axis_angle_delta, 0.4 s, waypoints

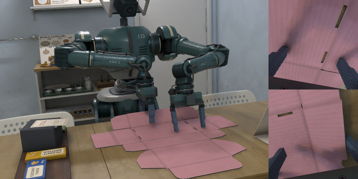R 442 -18 39, 3 0 -100, -100 -4 -3, 110. L 556 112 17, 25 0 -97, -3 100 0, 96. Base. Camera 1561 -309 398, -95 21 -21, 23 97 -6

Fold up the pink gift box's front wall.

right position: 2.8 0.1 3.0; rotation: 0.07 -0.99 -0.10 6.4
left position: -0.4 0.0 -2.3; rotation: -0.26 0.82 -0.51 1.9; gripper: 9.6
base: 0.0 0.0 0.0
